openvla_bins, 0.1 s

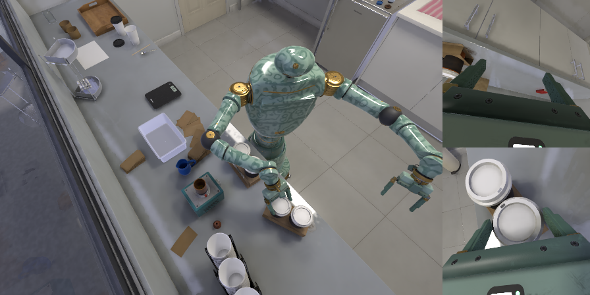R 279 267 1050, 39 81 44, -81 53 -25, 97. L 770 231 985, -31 81 50, 79 51 -33, 110. Base. Camera 1199, -5 -49 -87

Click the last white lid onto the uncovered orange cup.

128 128 128 128 128 128 251 128 128 128 128 128 128 255 128 128 128
